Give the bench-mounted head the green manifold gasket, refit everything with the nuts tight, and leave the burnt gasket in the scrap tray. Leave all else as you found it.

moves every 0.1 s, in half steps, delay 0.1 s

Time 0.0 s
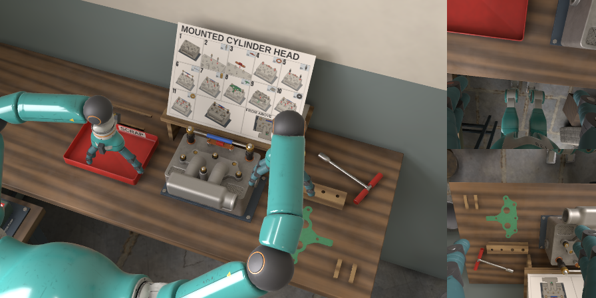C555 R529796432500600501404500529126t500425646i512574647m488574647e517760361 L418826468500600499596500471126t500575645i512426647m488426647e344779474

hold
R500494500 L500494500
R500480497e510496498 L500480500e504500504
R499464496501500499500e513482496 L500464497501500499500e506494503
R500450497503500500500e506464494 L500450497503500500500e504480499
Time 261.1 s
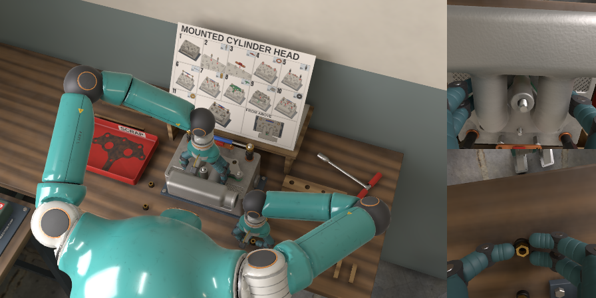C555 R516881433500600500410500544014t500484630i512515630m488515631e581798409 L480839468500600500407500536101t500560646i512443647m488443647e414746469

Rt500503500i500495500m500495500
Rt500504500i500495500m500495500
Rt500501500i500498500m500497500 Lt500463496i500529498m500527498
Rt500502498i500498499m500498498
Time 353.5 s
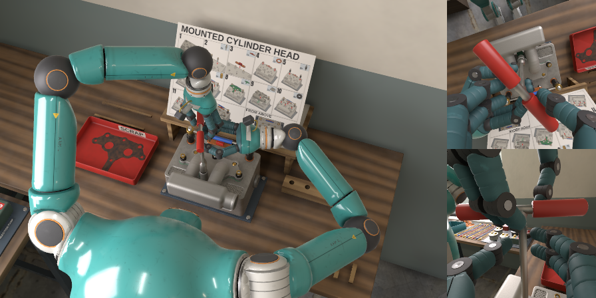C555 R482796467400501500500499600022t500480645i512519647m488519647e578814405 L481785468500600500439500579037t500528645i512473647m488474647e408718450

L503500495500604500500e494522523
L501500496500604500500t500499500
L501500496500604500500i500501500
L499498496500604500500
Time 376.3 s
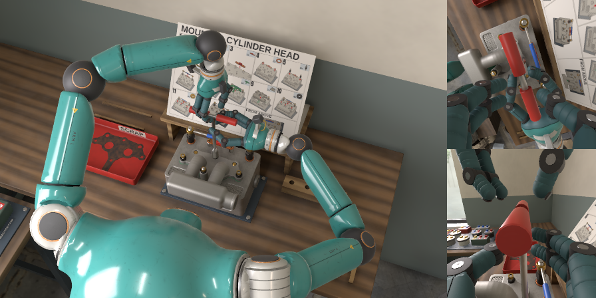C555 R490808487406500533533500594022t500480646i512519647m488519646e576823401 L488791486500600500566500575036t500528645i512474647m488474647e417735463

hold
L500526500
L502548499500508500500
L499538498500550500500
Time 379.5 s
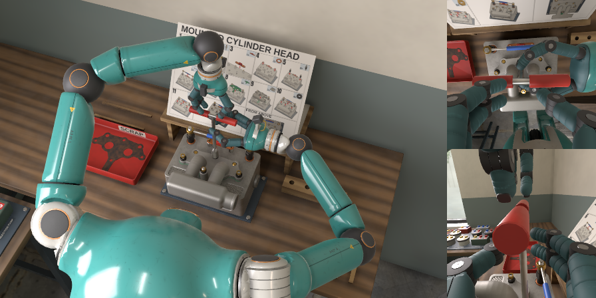C555 R490808487406500533533500594022t500480646i512519647m488519646e576823401 L487791486500600500597500475037t500528646i512474647m488474647e415739466

L506500500500380500500
L506500500500378500500
L505506503500388500500
L503526503500430500500
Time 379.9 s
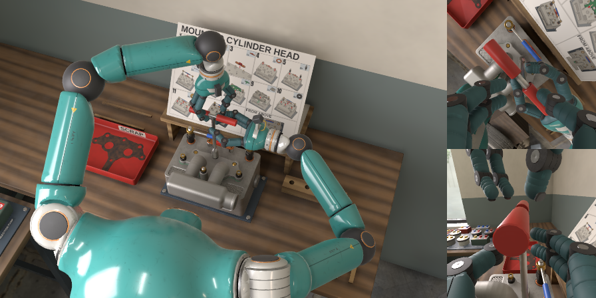C555 R490808487406500533533500594022t500480646i512519647m488519646e576823401 L488791486500600500580500560037t500528646i512474647m488474647e417735463

L501544502500482500500
L496536499500546500500
L495512497500596500500e491516511
L493500498500616500500e491516511
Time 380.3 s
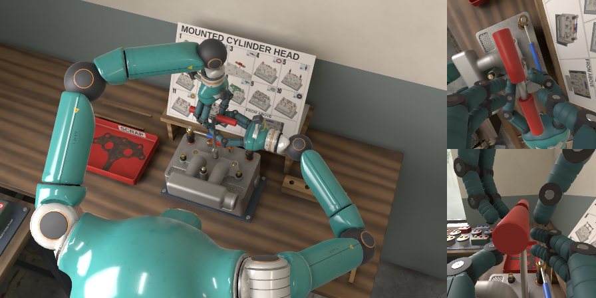C555 R490808487406500533533500594022t500480646i512519647m488519646e576823401 L488798486500600500582500557037t500528646i512474647m488474647e416738465

L495500497500622500500
L494500500500622500500t500499500
L494500502500620500500i500501500
L495500504500620500500e495518510
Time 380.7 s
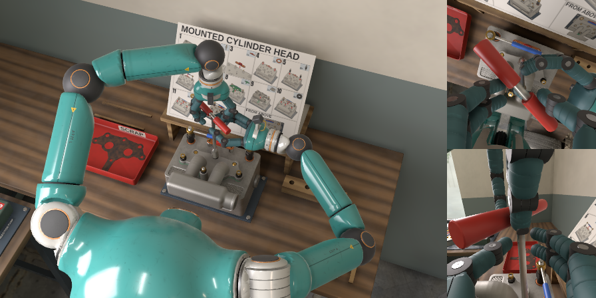C555 R490808487406500533533500594022t500480646i512519647m488519646e576823401 L487797486500600500596500471037t500528646i512473647m488474647e414743468

L495500504500620500500
L497498505500622500500
L498500507501622502500
L500500506501620502500i500502500e502514506
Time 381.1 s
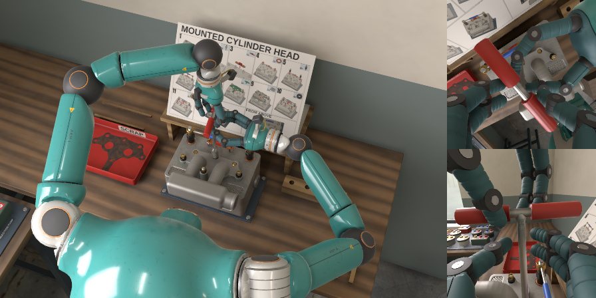C555 R490808487406500533533500594022t500480646i512519647m488519646e576823401 L486797487500600500538500407037t500528646i512473647m488474647e413748470

L499500504500622500500t500499500
L502500506500622500500
L504500505500620500500
L505500505501620502500
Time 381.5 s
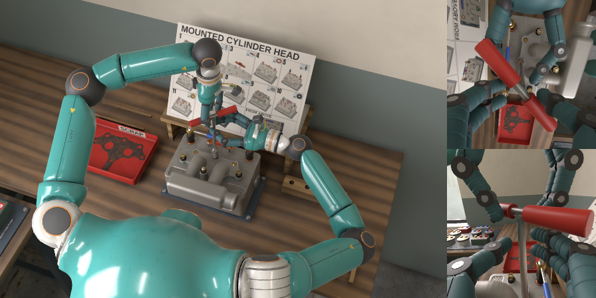C555 R490807487406500533533500594022t500480646i512519647m488519646e576823401 L486797488500600500451500413037t500528646i512474647m488474647e414751472

L505500503501614502500e509508502
L502500501500574500500t500499499
Li500501499
L500500500500504500500
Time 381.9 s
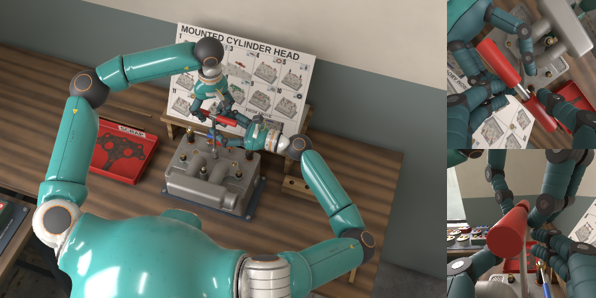C555 R490807487406500533533500594022t500480646i512519647m488519646e576823401 L487797488500600500408500461036t500527645i512474647m488474647e414753472

Lt500499500
hold
L500498500500492500500
L498498499500450500500
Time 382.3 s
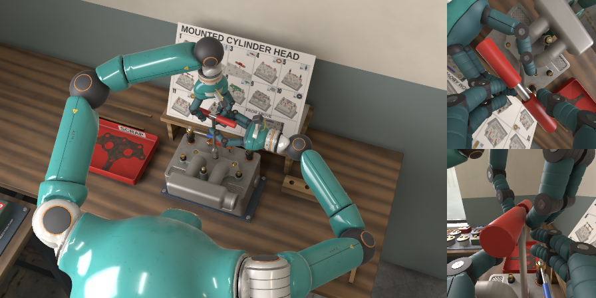C555 R490808487406500533533500594022t500480646i512519647m488519646e576823401 L487797488500600500408500461036t500527645i512474646m488474647e415753472

L495494497500404500500i500501500
L495480495500384500500i500500501
L496468495500380500500t500501500
L498470494500378500500i500499500e502466485
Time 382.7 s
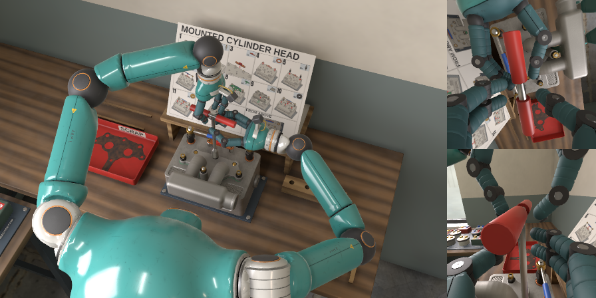C555 R490808487406500533533500594022t500480646i512519647m488519646e576823401 L486794488500600500454500411035t500527645i512474647m488474647e414748470

L500480494499378498500e498468486
L500490494499378498500e497474488
L501500496500380500500
L503498495500380500500
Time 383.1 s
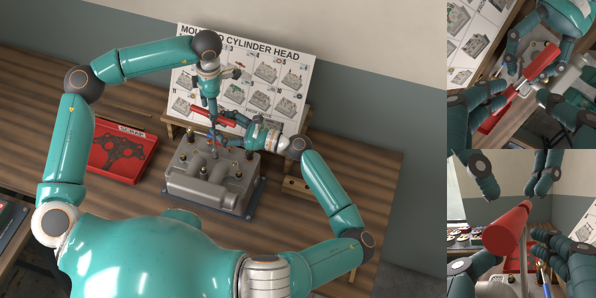C555 R490808487406500533533500594022t500480646i512519647m488519646e576823401 L486791486500600500541500409036t500527645i512474646m488474647e414743468

L505500495500378500500
L505500496500378500500
L506500498500378500500e506476486
L506500500502380499500
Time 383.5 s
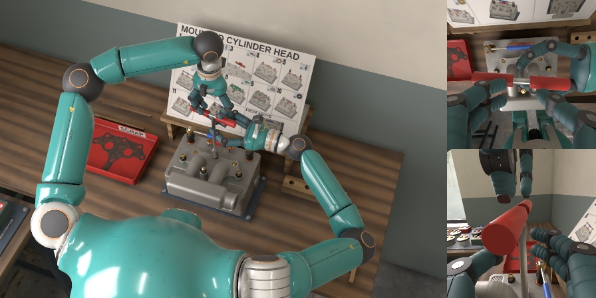C555 R490808487406500533533500594022t500480646i512519647m488519646e576823401 L487791486500600500597500476036t500527645i512474646m488474647e415739465

L506500500502380499500
L506500500500380500500
L505504503500386500500
L503526503500430500500
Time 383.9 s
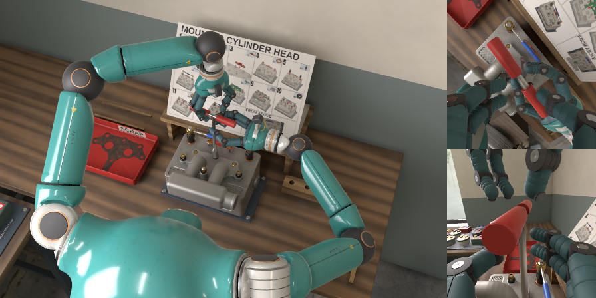C555 R490808487406500533533500594022t500480646i512519647m488519646e576823401 L488791486500600500580500560036t500527645i512474646m488474647e417735463

L501544502500482500500e497508505
L498536499500546500500e495514510
L495512497500596500500e491518513
L495500497500618500500e489520513
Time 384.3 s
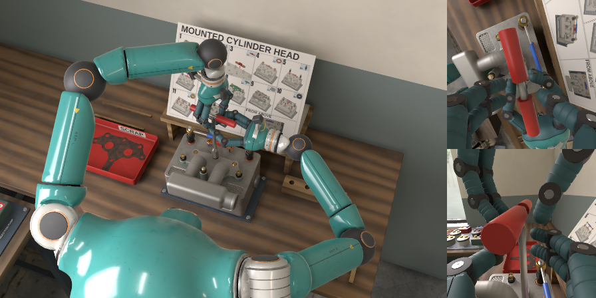C555 R490807487406500533533500594022t500480646i512519647m488519646e576822401 L488797486500600500582500557037t500527645i512474646m488474647e416737465

L493502498500620500500
L494500500500620500500
L494498502500622500500
L495500504500620500500
